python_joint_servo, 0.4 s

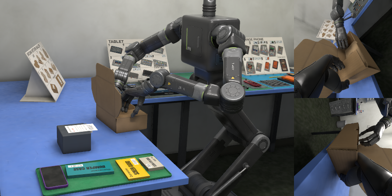R joints 51 44 -81 100 43 -18 -42, 497 -78 22, 71 10 -70, -9 99 5, 4, tips 11 39 123, 21 57 124, 4 59 124, -13 60 121, -28 60 109. L joints 33 47 -44 115 56 -52 -31, 451 136 87, 39 0 -92, -28 95 -12, 41, tips 15 -22 124, 21 -76 125, 4 -79 125, -12 -80 122, -27 -82 109. Torso joints 284. Base. Camera 1020 1663 623, -38 -88 -28, -92 38 4
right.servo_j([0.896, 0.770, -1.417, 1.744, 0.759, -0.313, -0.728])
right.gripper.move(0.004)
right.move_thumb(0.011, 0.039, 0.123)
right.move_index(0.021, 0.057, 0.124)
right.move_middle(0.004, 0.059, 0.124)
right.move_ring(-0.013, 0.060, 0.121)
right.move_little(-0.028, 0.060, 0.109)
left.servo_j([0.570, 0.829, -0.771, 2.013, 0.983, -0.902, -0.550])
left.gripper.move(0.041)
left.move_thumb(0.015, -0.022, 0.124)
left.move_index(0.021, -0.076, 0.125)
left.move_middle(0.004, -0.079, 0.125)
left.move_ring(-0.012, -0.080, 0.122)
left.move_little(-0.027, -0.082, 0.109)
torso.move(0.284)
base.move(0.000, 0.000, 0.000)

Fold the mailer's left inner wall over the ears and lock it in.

right.servo_j([0.865, 0.762, -1.414, 1.711, 0.725, -0.275, -0.742])
right.gripper.move(0.000)
right.move_thumb(0.017, 0.057, 0.116)
right.move_index(0.021, 0.049, 0.121)
right.move_middle(0.004, 0.055, 0.122)
right.move_ring(-0.012, 0.058, 0.120)
left.servo_j([0.577, 0.817, -0.847, 1.945, 0.949, -0.808, -0.800])
left.gripper.move(0.036)
left.move_thumb(0.015, -0.024, 0.125)
left.move_index(0.021, -0.073, 0.126)
left.move_middle(0.004, -0.076, 0.126)
left.move_ring(-0.012, -0.071, 0.122)
left.move_little(-0.027, -0.073, 0.109)
